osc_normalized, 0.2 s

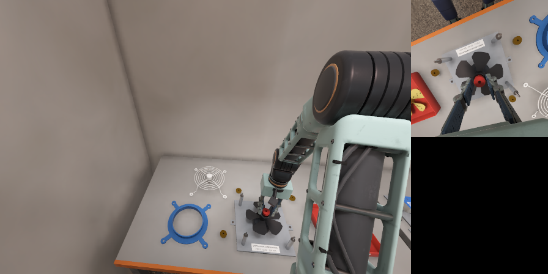R 420 -65 924, 0 0 -100, 9 100 0, 37. Base. Camera 7 144 1574, 81 9 -59, 11 -99 0

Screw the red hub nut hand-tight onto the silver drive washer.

[-0.001, 0.001, 0.000, -0.002, -0.003, 0.715, 0.46, 0.000, 0.000, 0.000]
